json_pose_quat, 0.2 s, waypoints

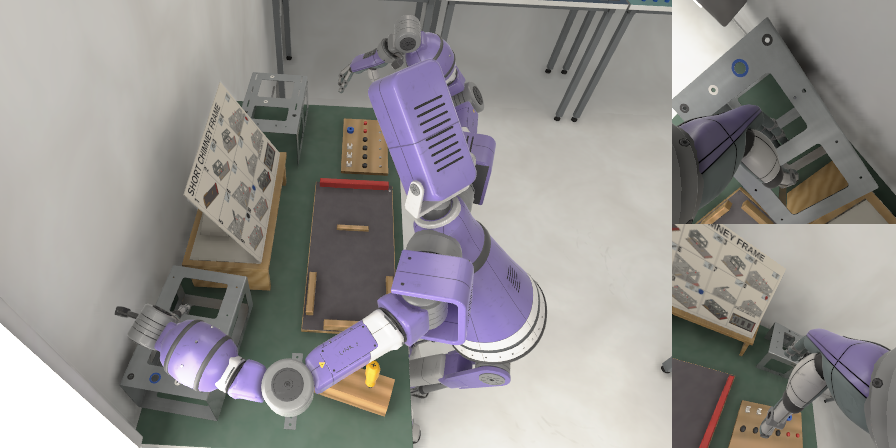R 375 -423 346, 0 0 -100, 100 0 0, 96, tips 15 -12 123, 21 106 124, 4 106 125, -13 107 122. L 587 304 153, 13 -85 -51, 8 -51 86, 40, tips 15 -20 125, 21 -74 125, 4 -75 125, -12 -75 122. Base. Camera 111 720 1211, 17 -60 -78, -95 -30 3
{"right": {"position": [0.375, -0.423, 0.346], "rotation": [0.000, -0.707, -0.707, 0.000], "gripper": 0.096, "thumb": [0.015, -0.012, 0.123], "index": [0.021, 0.106, 0.124], "middle": [0.004, 0.106, 0.125], "ring": [-0.013, 0.107, 0.122]}, "left": {"position": [0.587, 0.304, 0.153], "rotation": [0.492, 0.867, 0.066, 0.037], "gripper": 0.040, "thumb": [0.015, -0.020, 0.125], "index": [0.021, -0.074, 0.125], "middle": [0.004, -0.075, 0.125], "ring": [-0.012, -0.075, 0.122]}, "base": [0.000, 0.000, 0.000]}

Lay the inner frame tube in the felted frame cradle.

{"left": {"position": [0.589, 0.298, 0.155], "rotation": [0.537, 0.840, 0.063, 0.043], "thumb": [0.015, -0.019, 0.125], "index": [0.021, -0.074, 0.126], "middle": [0.004, -0.074, 0.125]}}
